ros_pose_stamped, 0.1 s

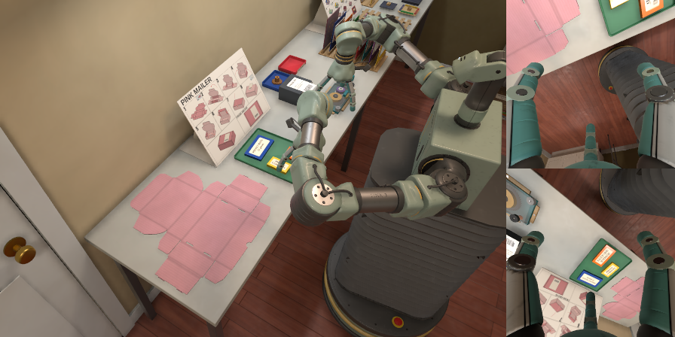R 420 -173 252, 0 0 -100, 0 100 0, 142, tips 0 -82 147, 71 41 147, -71 41 147. L 413 181 232, 0 0 -100, 0 -100 0, 142, tips 0 82 147, 71 -41 147, -71 -41 147. Base. Camera 239 957 1105, 27 -60 -75, -91 -41 0
right_pose: {position: {x: 0.4200, y: -0.1726, z: 0.2523}, orientation: {x: 0.000, y: -1.000, z: -0.002, w: 0.001}}
right_gripper: {position: 0.1421}
right_thumb: {thumb_x: 0.0000, thumb_y: -0.0818, thumb_z: 0.1467}
right_index: {index_x: 0.0707, index_y: 0.0408, index_z: 0.1467}
right_middle: {middle_x: -0.0707, middle_y: 0.0408, middle_z: 0.1468}
left_pose: {position: {x: 0.4133, y: 0.1805, z: 0.2322}, orientation: {x: -1.000, y: 0.000, z: 0.001, w: 0.002}}
left_gripper: {position: 0.1421}
left_thumb: {thumb_x: 0.0000, thumb_y: 0.0820, thumb_z: 0.1466}
left_index: {index_x: 0.0711, index_y: -0.0410, index_z: 0.1465}
left_middle: {middle_x: -0.0711, middle_y: -0.0410, middle_z: 0.1465}
base: {forward: 0.0000, left: 0.0000, turn_left: 0.000}

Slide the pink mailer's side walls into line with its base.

right_pose: {position: {x: 0.4200, y: -0.1710, z: 0.2527}, orientation: {x: 0.000, y: -1.000, z: -0.001, w: 0.001}}
left_pose: {position: {x: 0.4134, y: 0.1821, z: 0.2319}, orientation: {x: -1.000, y: 0.000, z: 0.001, w: 0.001}}
base: {forward: -0.0010, left: 0.0239, turn_left: 0.003}
